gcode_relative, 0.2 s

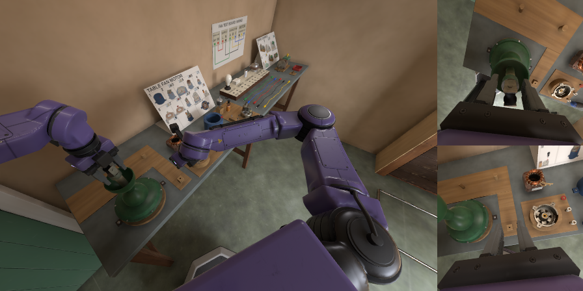R 493 -30 967, 52 26 -82, 46 -89 0, 30. L 479 175 1024, 0 1 -100, 65 -76 0, 50. Base. Camera 122 -32 1432, 60 -27 -75, -41 -91 0

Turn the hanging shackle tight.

T2 G91 G1 X0.4 Y0.0 Z0.4 A0.1 B0.2 C24.4 S50.0
